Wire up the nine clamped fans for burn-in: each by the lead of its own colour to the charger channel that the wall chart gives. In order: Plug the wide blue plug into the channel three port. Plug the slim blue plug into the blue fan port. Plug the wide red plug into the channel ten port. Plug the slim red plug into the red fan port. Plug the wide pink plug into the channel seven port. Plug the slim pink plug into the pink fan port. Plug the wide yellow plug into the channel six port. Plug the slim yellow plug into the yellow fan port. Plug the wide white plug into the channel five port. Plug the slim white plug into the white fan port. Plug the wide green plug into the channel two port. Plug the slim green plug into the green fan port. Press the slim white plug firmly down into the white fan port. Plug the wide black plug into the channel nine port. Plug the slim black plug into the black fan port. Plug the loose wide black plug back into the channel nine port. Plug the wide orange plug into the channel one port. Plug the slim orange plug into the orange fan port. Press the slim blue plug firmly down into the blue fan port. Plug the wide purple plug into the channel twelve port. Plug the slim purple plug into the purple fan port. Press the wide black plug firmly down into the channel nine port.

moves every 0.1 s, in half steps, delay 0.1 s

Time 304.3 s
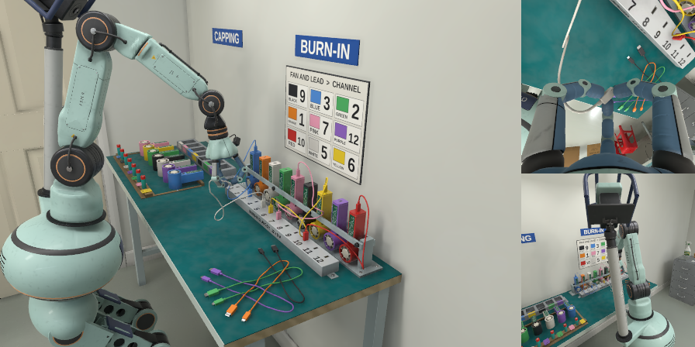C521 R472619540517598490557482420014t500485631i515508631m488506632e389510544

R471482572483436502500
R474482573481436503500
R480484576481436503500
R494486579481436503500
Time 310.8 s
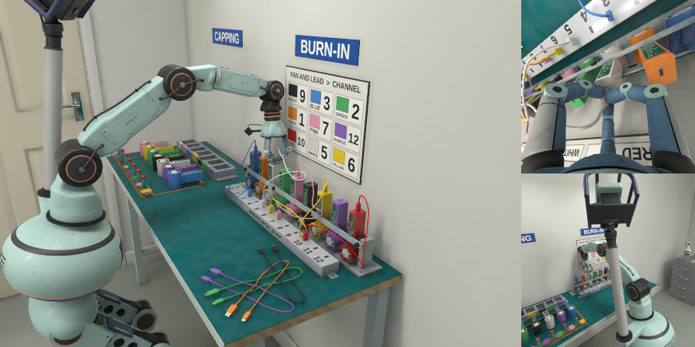C521 R510626608507599484548511587006t500486632i505503626m488507633e432549575

R496514504500512500500
R497514506
R497514506500498503500
hold
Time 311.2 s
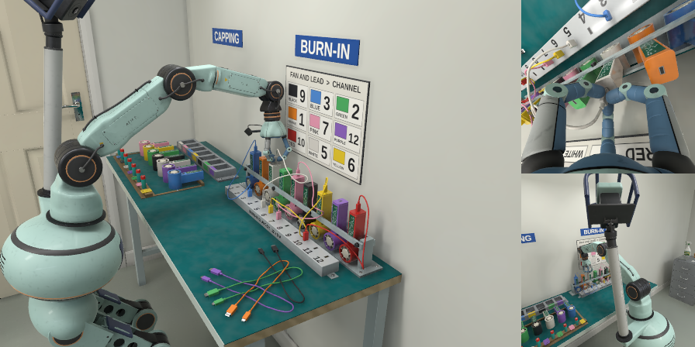C521 R510626608507598484553510584006t500486632i505503625m488507633e432549575

R497512506t500512492i495497497m515488487
Rt500504497i498499499m506496496
Rt500499500i501501501m500501500
Rt500497500i503502501m498502500
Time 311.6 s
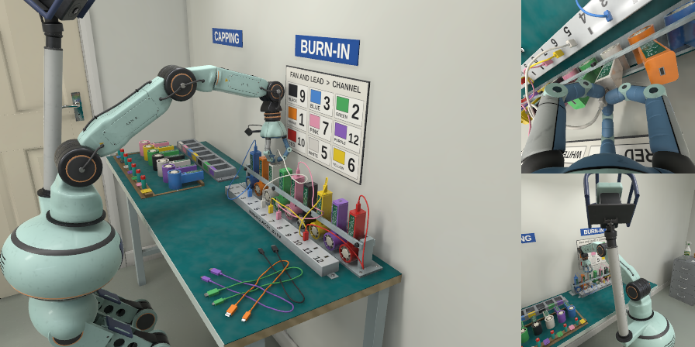C521 R510626608506599484551511585006t500486633i505502625m488506633e433550575

Rt500497500i504502501m497502500
R501500499
hold
Ri504502503
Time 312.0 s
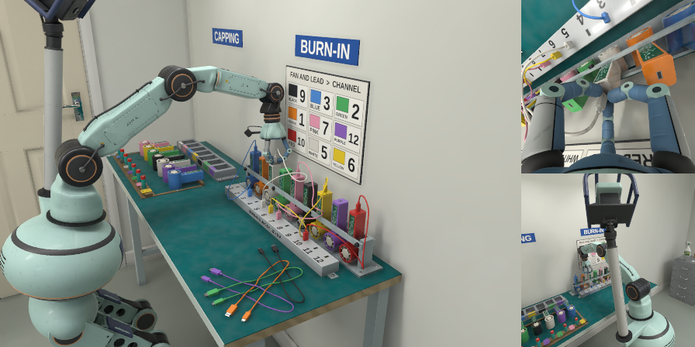C521 R510627609506599484551511585013t500483633i508504626m485508633e433550575

Ri505503505
R500494497i505504505
R503486494i504503504
R506476492507500502500i503502502
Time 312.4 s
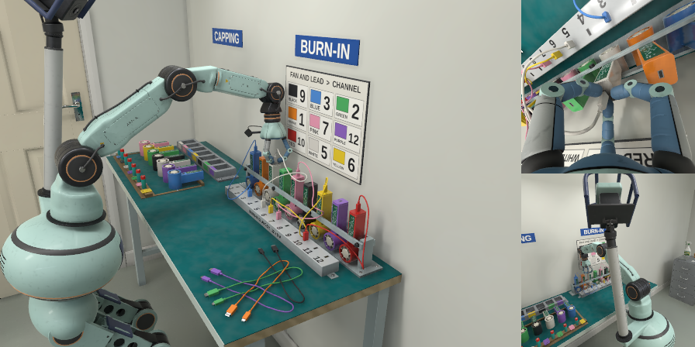C521 R510627609506599484551511585017t500482632i512506629m484509633e433550575

R507472490515500505500t500506500i497498501m505498499
R507474490518500505500t500505500m505498500
R506478492514500503500t500505500m505498500
R502488496507500502500t500504500i496498500m504497500
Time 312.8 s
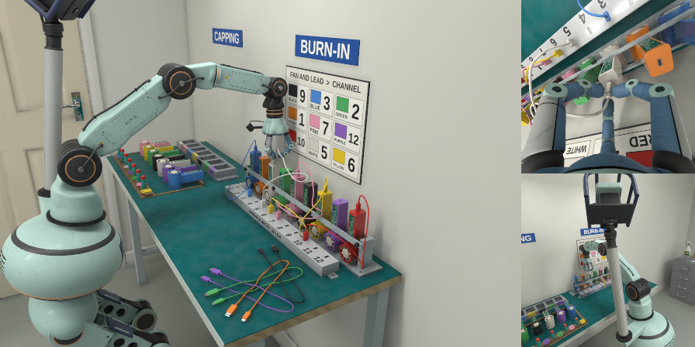C521 R511621607503600493551505586012t500486633i512507632m488507633e433547571

Rt500504500i496498500m504497500
Rt500505500i496498500m504497500
Rt500505500i496498500m505497500
R498502504t500505500i501500500m505497500
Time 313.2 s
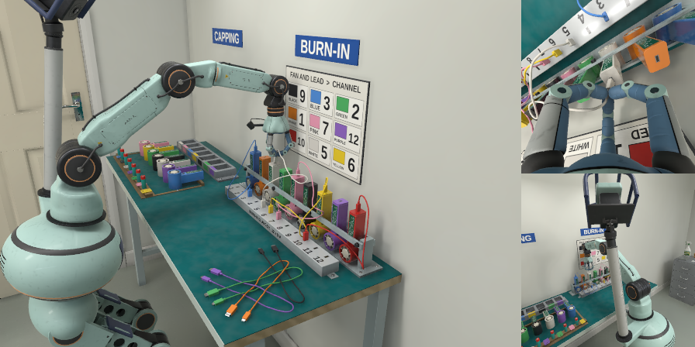C521 R511620606503600496551502586003t500491633i508505633m492505633e433546570

R495504507t500500499m503498499
R495508507t500505496i494496495m507496494
R497510506i493496496
R498514504m506496496
